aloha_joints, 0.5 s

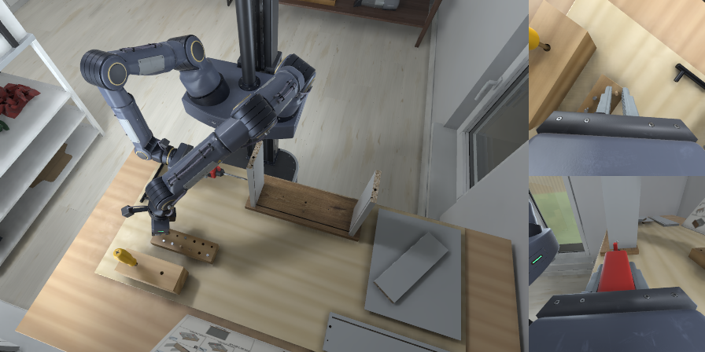R joints 0 61 -17 113 80 76 4, 385 -16 74, -1 99 -17, 100 1 2, 42. L joints -13 71 17 56 -29 48 -25, 631 -82 63, 17 -30 -94, -87 -50 0, 18. Torso joints 560. Base. Camera 861 362 988, -48 -17 -86, -31 95 -2
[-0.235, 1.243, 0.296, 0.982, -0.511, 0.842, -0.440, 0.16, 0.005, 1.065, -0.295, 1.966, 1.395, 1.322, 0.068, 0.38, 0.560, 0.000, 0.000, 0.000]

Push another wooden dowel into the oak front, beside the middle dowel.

[-0.231, 1.255, 0.293, 0.983, -0.514, 0.829, -0.441, 0.00, 0.005, 1.064, -0.295, 1.966, 1.395, 1.323, 0.068, 0.29, 0.560, 0.000, 0.000, 0.000]
